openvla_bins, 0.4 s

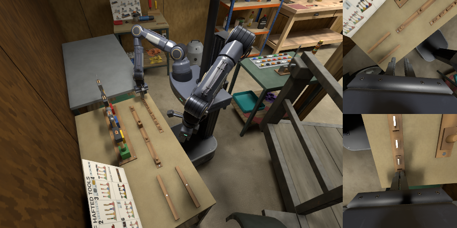R -254 -155 1472, 1 67 74, -89 34 -29, 2. L 57 110 789, -15 62 77, 32 -71 63, 23. Base. Camera 1746, -1 -67 -74

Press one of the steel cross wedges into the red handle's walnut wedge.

127 118 117 128 128 128 0 128 128 128 128 128 128 53 128 128 128
